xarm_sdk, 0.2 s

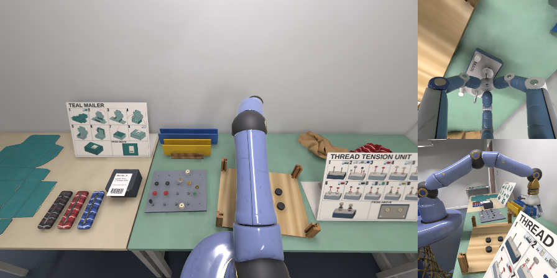R 601 -274 95, -1 0 -100, 93 -37 -1, 23, tips 0 -21 132, 18 10 132, -15 9 133. Base. Camera 18 125 789, 69 -22 -69, -31 -95 0
arm.set_servo_cartesian([600.5, -273.7, 94.7, -179.5, 0.5, 68.2])
arm.set_gripper_position(139)
arm.move_thumb(0.0, -21.3, 132.3)
arm.move_index(17.5, 9.6, 131.8)
arm.move_middle(-15.2, 8.6, 132.5)
base.move(0.0, 0.0, 0.0)

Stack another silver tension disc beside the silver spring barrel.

arm.set_servo_cartesian([600.6, -274.9, 91.9, -179.5, 0.5, 68.2])
arm.set_gripper_position(48)
arm.move_thumb(0.0, -19.0, 130.8)
arm.move_index(15.2, 7.0, 129.9)
arm.move_middle(-13.4, 7.6, 131.4)
